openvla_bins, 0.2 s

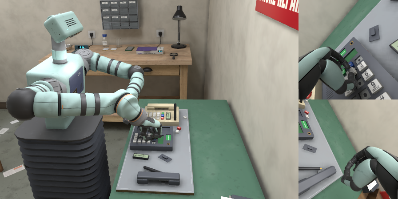R 12 149 943, 3 90 43, 94 -17 29, 0, tips 14 33 90, 16 43 91, 6 37 57. L 1 179 1256, 4 90 43, -100 1 6, 5, tips 15 -26 90, 15 -49 91, 6 -37 53. Base. Camera 756, -3 -90 -43

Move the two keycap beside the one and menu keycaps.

128 128 128 128 128 128 0 128 128 128 128 128 128 128 128 128 128 131 130 128 128 128 0 128 128 128 128 128 128 128 128 128 128 128 128
